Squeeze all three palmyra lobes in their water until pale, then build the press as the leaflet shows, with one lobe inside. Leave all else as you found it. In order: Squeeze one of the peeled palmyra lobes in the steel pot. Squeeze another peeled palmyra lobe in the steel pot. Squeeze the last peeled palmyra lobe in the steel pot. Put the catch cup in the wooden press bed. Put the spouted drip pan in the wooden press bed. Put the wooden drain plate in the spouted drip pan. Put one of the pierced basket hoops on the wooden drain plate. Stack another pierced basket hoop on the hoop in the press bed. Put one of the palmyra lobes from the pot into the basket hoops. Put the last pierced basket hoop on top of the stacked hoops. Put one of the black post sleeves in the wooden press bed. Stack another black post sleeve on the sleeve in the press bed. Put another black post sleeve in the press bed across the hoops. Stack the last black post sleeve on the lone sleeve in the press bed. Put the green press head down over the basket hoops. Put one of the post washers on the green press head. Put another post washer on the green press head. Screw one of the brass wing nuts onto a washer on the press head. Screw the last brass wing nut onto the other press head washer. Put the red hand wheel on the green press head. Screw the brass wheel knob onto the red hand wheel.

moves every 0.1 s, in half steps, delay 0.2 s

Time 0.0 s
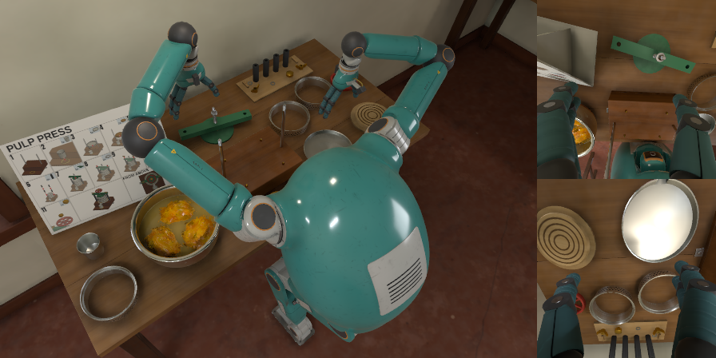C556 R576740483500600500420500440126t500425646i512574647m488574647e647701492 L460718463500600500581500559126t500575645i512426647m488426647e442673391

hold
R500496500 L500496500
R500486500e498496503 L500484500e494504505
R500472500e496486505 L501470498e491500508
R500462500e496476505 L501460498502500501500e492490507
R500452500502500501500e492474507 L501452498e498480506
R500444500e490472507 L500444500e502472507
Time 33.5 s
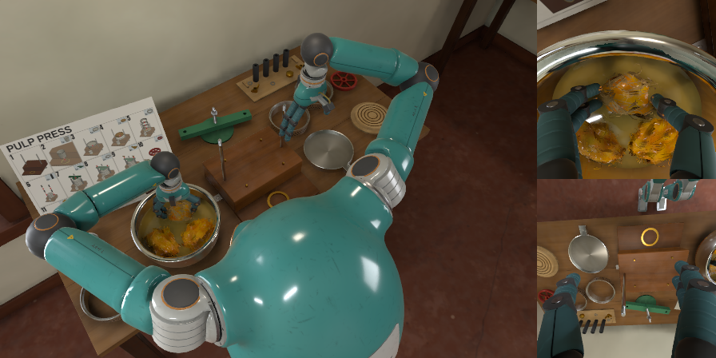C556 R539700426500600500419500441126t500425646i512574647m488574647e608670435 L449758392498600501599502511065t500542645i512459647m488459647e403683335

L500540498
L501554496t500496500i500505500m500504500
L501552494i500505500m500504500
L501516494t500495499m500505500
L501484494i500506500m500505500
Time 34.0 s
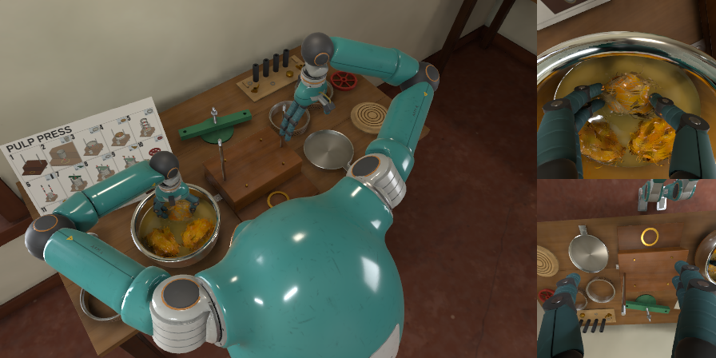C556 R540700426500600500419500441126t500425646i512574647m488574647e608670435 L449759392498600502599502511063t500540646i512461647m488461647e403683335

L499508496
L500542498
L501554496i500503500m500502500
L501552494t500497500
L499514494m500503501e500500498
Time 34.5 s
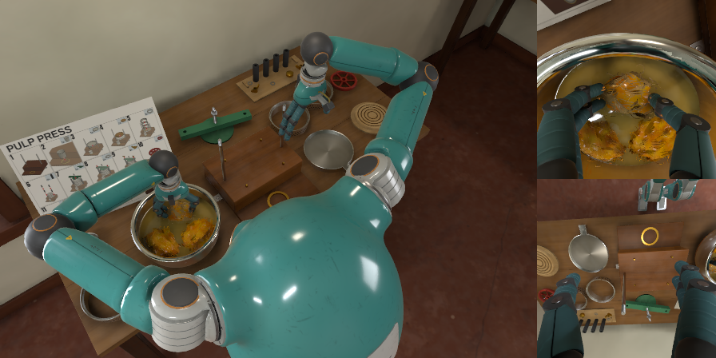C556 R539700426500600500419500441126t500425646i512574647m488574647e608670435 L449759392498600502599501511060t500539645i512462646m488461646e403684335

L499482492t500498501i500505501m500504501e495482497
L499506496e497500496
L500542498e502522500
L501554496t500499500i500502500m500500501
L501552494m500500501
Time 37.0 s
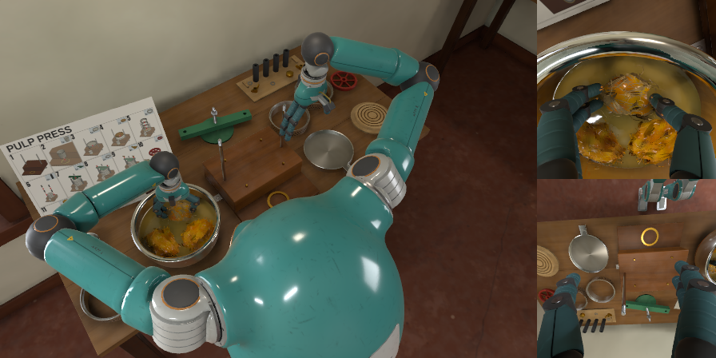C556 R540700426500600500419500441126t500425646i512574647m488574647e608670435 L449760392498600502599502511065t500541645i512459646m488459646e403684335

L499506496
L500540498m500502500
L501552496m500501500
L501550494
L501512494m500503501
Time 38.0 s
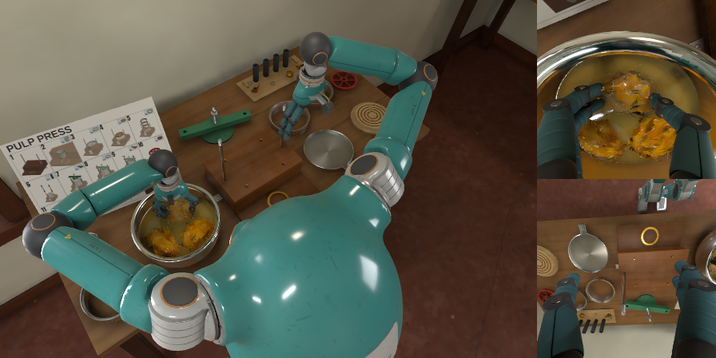C556 R539700426500600500419500441126t500425646i512574647m488574647e608670435 L448759392499600501599501511062t500540646i512462647m488461646e403683335

L501512494
L501480492
L499506496m500504502
L500540498m500503501
L501552496m500501500
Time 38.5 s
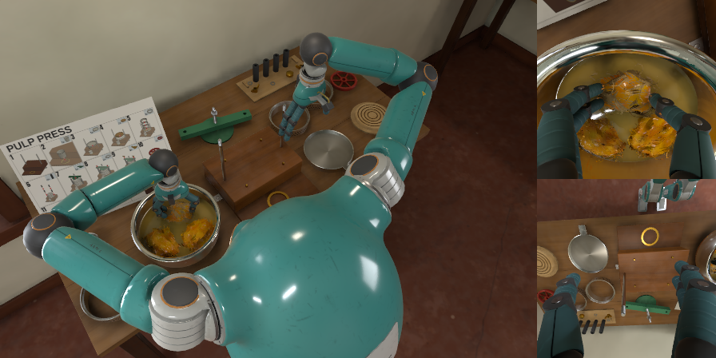C556 R539700427500600500419500441126t500425646i512574647m488574647e608670435 L449758392499600500599501511061t500539646i512462647m488461647e403683335

L501550494i500503501
L501514494t500498501e498500500
L501480492e495480497
L499506494m500504501
L500540498
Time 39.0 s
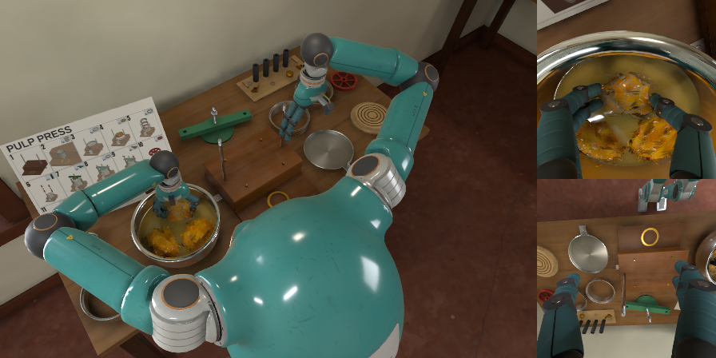C556 R539701427501600499419500441126t500425646i512574647m488574647e608670435 L449757392499600500599501511062t500540646i512461647m488461646e403682335

L501554496m500501500
L501550494m500501501
L499512494
L499480492m500503502
L499506494m500503502
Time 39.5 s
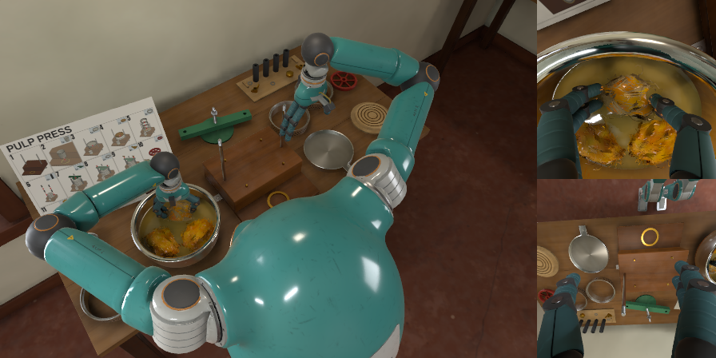C556 R539700426500600500419500441126t500425646i512574647m488574647e608670435 L449758392498600501599501511063t500540646i512460647m488459646e403682335

L500540498m500502501
L502552498m500501500
L501550494t500498500i500503500
L501514492m500503500
L501482492m500504501
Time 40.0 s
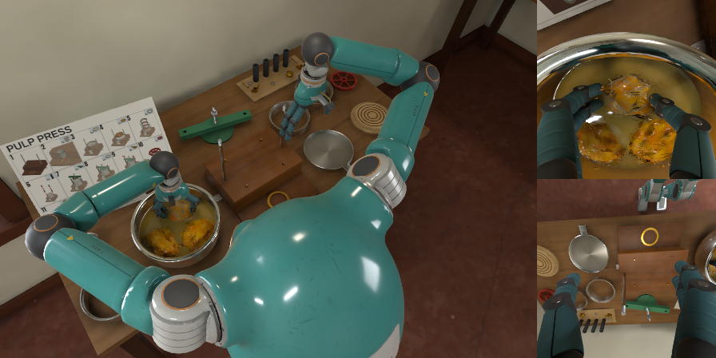C556 R540700426500600500419500441126t500425646i512574647m488574647e608670435 L449759392498600502599501511064t500540645i512460646m488459646e403683335

L499506496m500504501
L500540498
L501552496
L501548494
L501512494
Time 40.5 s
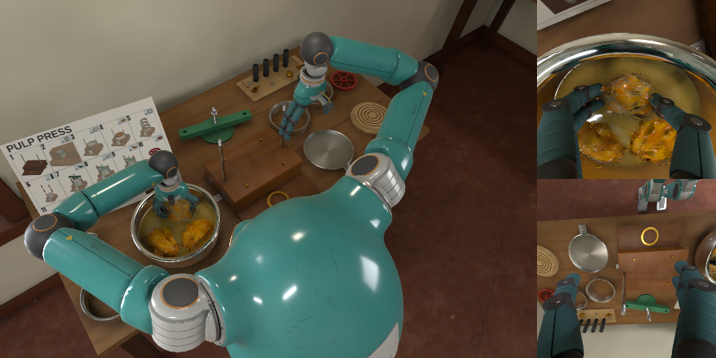C556 R539700426500600500419500441126t500425646i512574647m488574647e608670435 L449759392499600502599501511064t500541645i512461646m488459646e403684335

L501472492m500505501e495476497
L501454496
L500446498
L502466498t500501500i500498500m500499500
Lm500498500
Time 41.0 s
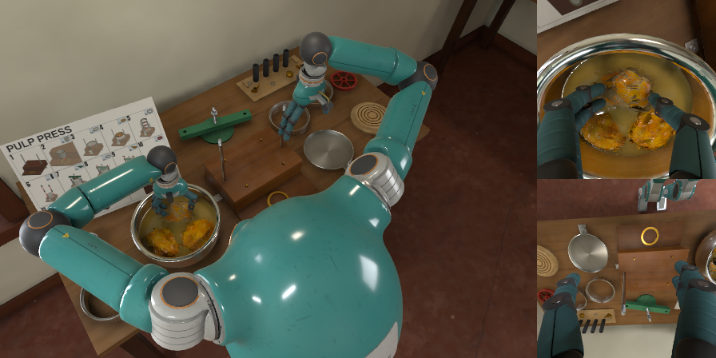C556 R539700427500600500419500441126t500425646i512574647m488574647e608670435 L449751391499600500599501511058t500538646i512464647m488463647e402678334

hold
Li500498500
hold
hold
hold
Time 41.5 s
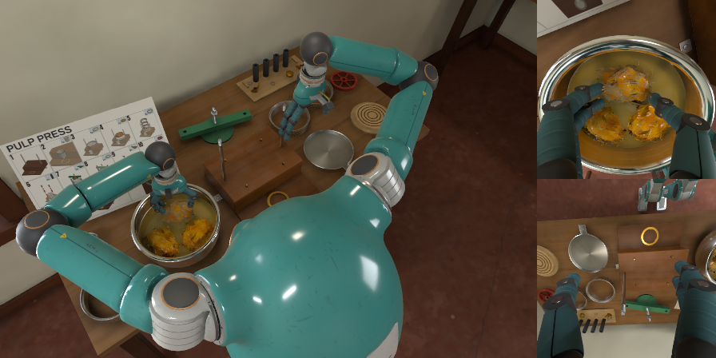C556 R539700427500600500419500441126t500425646i512574647m488574647e608670435 L449750391500600500599500511061t500540646i512461647m488462647e402677334

L500522500500508500500
L500542500500514500500
L500550498500512498500
L500548500500508498500
L500544500
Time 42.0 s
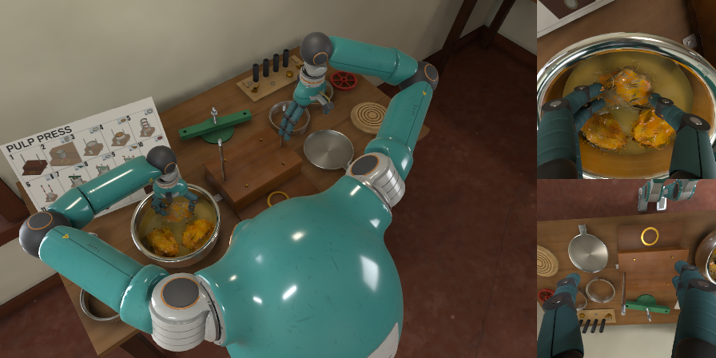C556 R539700427500600500419500441126t500425646i512574647m488574647e608670435 L449756391500600500600500504061t500540646i512461647m488462647e402681334

L501546496
L501542494
L499538494496500499500i500503501
Li500504501m500504501
Lt500497500m500505501
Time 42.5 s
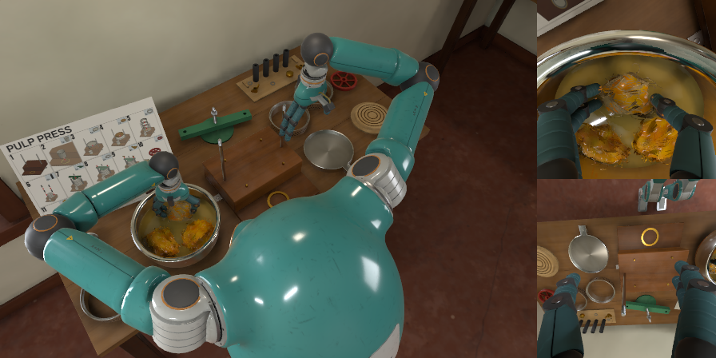C556 R539700426500600500419500441126t500425646i512574647m488574647e608670435 L449759392499600501600501503067t500542645i512458646m488458646e403683335

Li500505501
L499536494t500496501i500505502m500505502
L499542494m500506502
L499536494t500495501i500506502
L499504492m500507502
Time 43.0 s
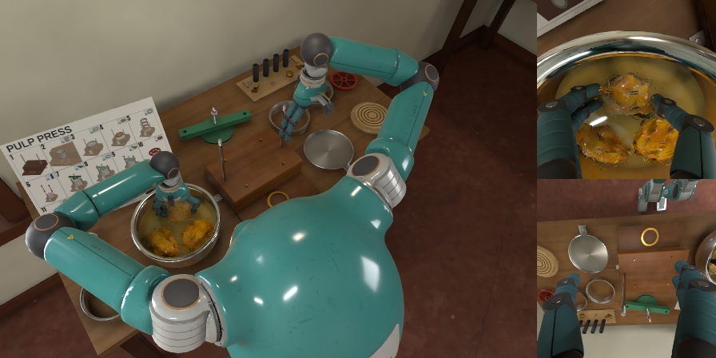C556 R539700426500600500419500441126t500425646i512574647m488574647e608670435 L449760392498600501600502503067t500542645i512459646m488458646e403683335

L499484494i500507502
L501512496t500495501m500507501
L502544498
L501556496
Lt500495500i500505500
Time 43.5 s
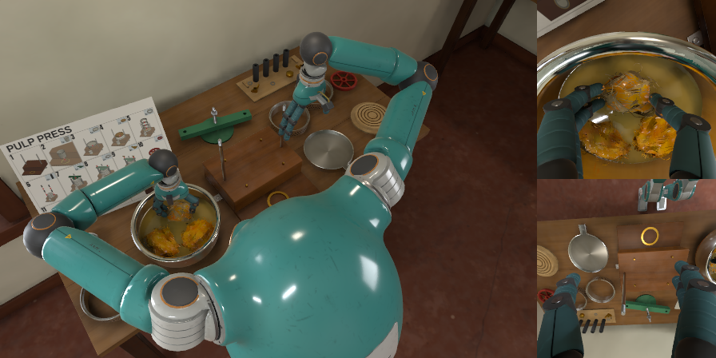C556 R539700426500600500419500441126t500425646i512574647m488574647e608670435 L449759392499600501600501503063t500541646i512461647m488461647e403683335

L501512492
L499484492
L499512496t500495500i500506500
L501546496m500505500
L501556494e504524501
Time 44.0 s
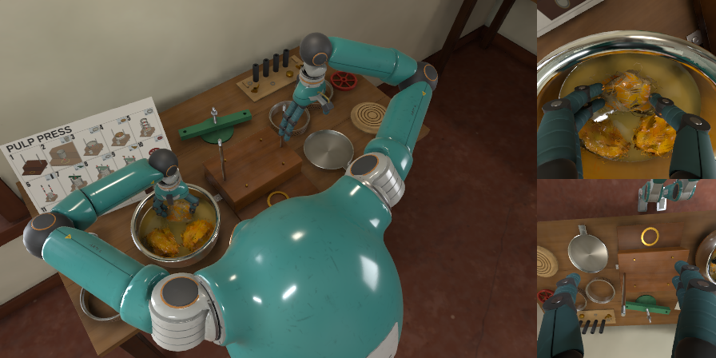C556 R539700427500600500419500441126t500425646i512574647m488574647e608670435 L449758392499600500600501502060t500539646i512463647m488462647e403683335

L501550494i500503500m500504500
L501512494
L501484492
L499512494
L499544496i500504501
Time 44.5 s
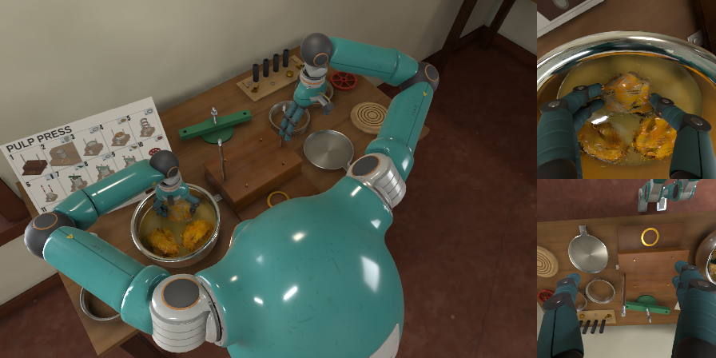C556 R539701427500600499419500441126t500425646i512574647m488574647e608670435 L449757392499600500600501502060t500539646i512461646m488462647e403682335

L501556496t500498500
Li500503501
L499512492i500503501
L499484492
L499512494i500503501
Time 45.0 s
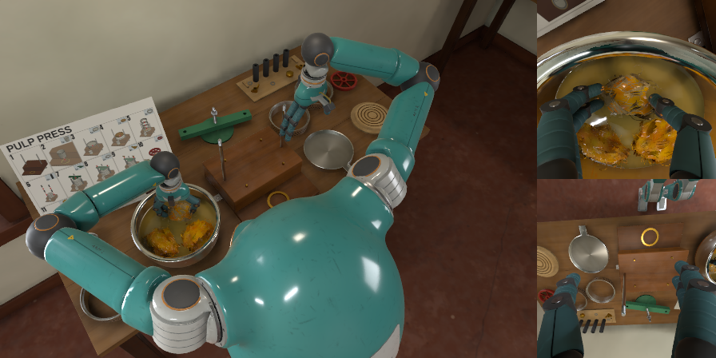C556 R539700426500600500419500441126t500425646i512574647m488574647e608670435 L449758392499600501600501502061t500539645i512461646m488461646e403682335

L500546498
L501556496t500498500m500502500
Li500501501
L499512492t500498501
L499484492
